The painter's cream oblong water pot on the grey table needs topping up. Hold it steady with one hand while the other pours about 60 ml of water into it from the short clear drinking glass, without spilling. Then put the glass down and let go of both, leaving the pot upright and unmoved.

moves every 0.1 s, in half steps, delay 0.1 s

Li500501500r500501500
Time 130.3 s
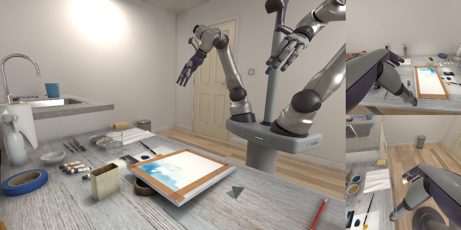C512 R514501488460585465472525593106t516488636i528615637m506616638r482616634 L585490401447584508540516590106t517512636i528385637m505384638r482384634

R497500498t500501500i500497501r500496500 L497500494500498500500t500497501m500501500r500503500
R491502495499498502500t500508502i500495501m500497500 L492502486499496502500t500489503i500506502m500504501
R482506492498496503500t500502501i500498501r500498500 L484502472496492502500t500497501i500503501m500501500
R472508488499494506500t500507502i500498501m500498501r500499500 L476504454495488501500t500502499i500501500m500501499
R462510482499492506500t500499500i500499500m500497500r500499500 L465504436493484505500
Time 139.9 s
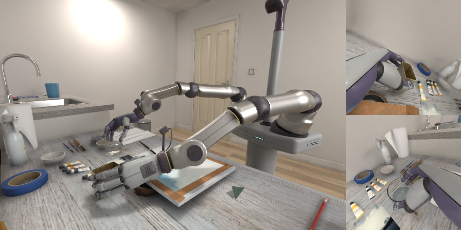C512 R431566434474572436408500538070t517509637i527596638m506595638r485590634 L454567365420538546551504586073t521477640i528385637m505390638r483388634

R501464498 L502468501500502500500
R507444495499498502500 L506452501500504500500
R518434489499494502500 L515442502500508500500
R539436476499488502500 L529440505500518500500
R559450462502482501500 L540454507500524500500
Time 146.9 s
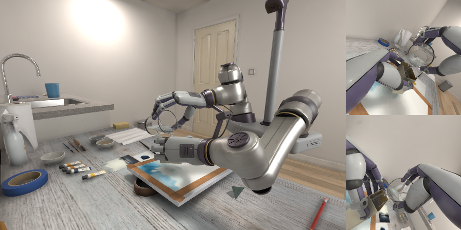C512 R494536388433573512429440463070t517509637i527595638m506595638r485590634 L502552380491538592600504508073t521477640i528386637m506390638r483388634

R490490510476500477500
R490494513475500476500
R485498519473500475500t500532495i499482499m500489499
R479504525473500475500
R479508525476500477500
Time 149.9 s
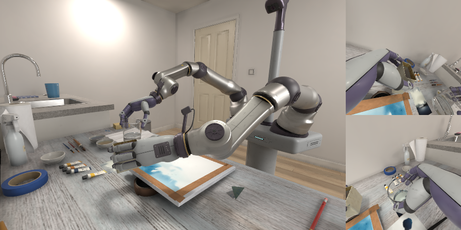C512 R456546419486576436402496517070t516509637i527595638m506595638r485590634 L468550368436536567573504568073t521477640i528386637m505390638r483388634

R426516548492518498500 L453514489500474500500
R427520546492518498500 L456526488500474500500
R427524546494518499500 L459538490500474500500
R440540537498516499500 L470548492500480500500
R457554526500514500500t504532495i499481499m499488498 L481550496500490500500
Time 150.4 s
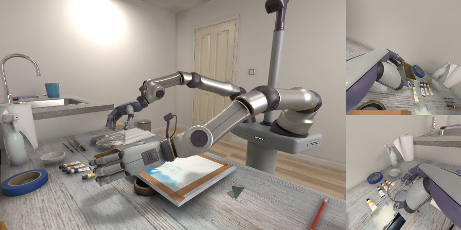C512 R436553431477572435406500533070t516509637i527595638m506595638r485590634 L456557364421536551555503583073t521477640i528386637m506390638r483388634

R475556516 L490544497500494500500
R487548506499504502500 L496534500
R496534502 L498520499
R500522500 L499516497
R499508502 L500506500
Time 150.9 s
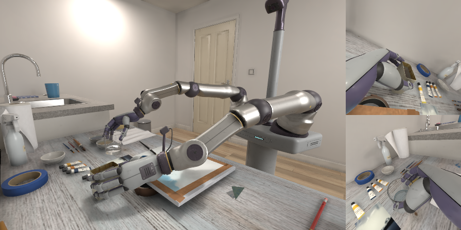C512 R431566434474572436407500538070t516509637i527595638m506595638r485590634 L454566363420536548552503585073t521477640i528386637m505390638r483388634

R500504500 L500504500
hold
hold
hold
Lt499503499i501491497m500492500r499492499
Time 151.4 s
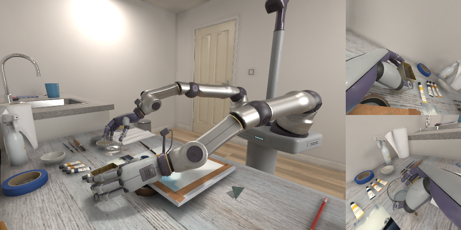C512 R431566434474572436407500538070t518509637i527595638m506595638r485590634 L454567363420536548552503586073t521477640i528386637m505390638r483388634

Lt499505497i501488495m500487497
Li501488495m500487497r499493498
L500502500i501495498m500491498r500496499
Li500503502m500497501r500497499
Lm500500502
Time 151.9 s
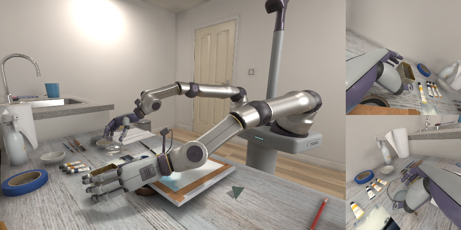C512 R431566434474572436407500538070t518509637i527595638m506595638r485590634 L454567363420536548552503585091t520481637i530373632m506375635r482378632

Li500504502m500502501
Li500502501
hold
hold
R500498500
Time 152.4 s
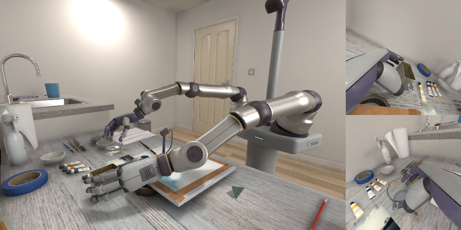C512 R431566434474572436407500538070t518509637i527595638m506595638r485590634 L454567363420536548552503586088t520482637i529378634m506376637r482377632

Rt500532495i499481499m499489498
hold
hold
hold
hold
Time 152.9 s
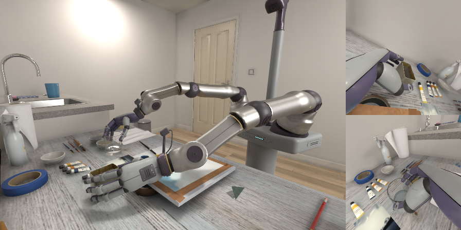C512 R431566434474572436407500538070t517509637i527595638m506595638r485590634 L454567363420536548552503585088t520482637i529378634m505376637r482377632

hold
hold
Rt501530496i499482499m499489499
R500502500t501515499i500492500m500495499 L503498499
Rt501500500i500501500m500501500 L506496497
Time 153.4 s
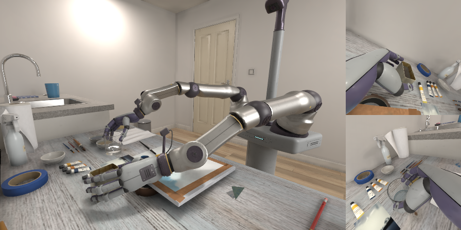C512 R431566434474572436407500538070t517509637i527595638m506595638r485590634 L454567363420536548552503585088t520482637i529378634m505376637r482377632

R499504502t500499500r500501500 L511494493
Rt500499500i500501500m500501500r500502500 L518494489
R500500500t499499500i500501500m500502500r500503500 L525488484
Rt499497500i500503500m500504500r500504500 L531486483
Rt499491500i501509500m500509500r499512500 L537484480
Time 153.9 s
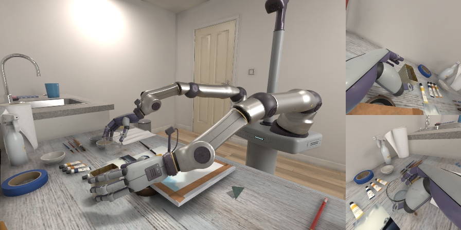C512 R431567434474572436407500538076t517506637i527598638m506598638r485592634 L459565360419536547552503586088t520482637i529378634m506376637r482377632

Rt500487500i501511500m500513500r499515500 L541480477
R501494505t500489500i501512500m500511500r499513500 L543476474
R505486512i500505500m500505500r499509500 L542472476
R510474522i500501500 L538470478
R514462531i500498500 L538468478
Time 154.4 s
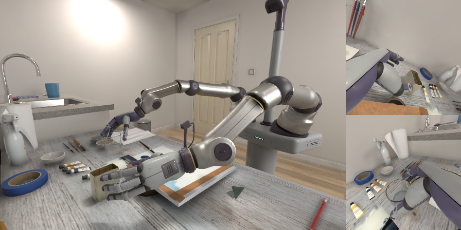C512 R432564436474572436407500538103t516492637i528612638m506611638r483610634 L470558354419536547551503586088t520482637i529378634m506376637r482377632

R519448543 L535468479
R521442547 L529470482
R520432549 L525474484
R520426549 L521478487
R519428543 L515482490
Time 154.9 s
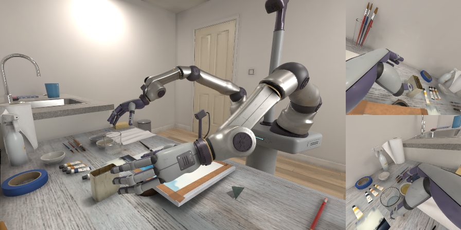C512 R437548448473572436408499538103t516492637i528610638m505611638r483611634 L479551349420536547552503586088t520482637i529378634m505376637r482377632

R517436535 L511484493
R511452525 L509490496
R506466517 L506492497
R504484509
hold
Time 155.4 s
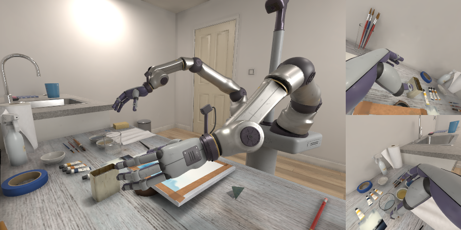C512 R440535456473572436408500538103t516492637i528610638m505611638r483611634 L481547347420536548552503586088t520482637i529378634m506376637r482377632

hold
hold
hold
hold
hold
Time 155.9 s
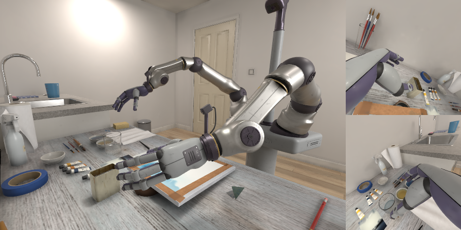C512 R440535456474572436408500538103t516492637i528610638m506611638r483611634 L481547347420536548552503585088t520482637i529378634m505376637r482377632

hold
hold
hold
hold
hold
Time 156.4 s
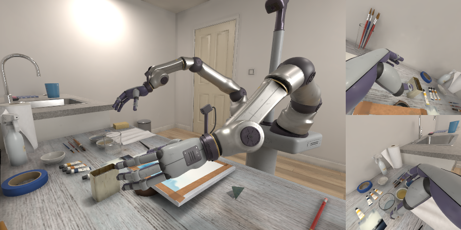C512 R440535456474572436408500538103t516492637i528610638m506611638r483611634 L481547347420536548552503585088t520482637i529378634m505376637r482377632

hold
hold
hold
hold
hold
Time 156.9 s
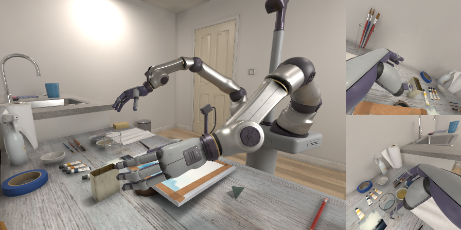C512 R440535456474572436408500538103t516492637i528610638m505611638r483611634 L481547347420536548552503585088t520482637i529378634m506376637r482377632

done
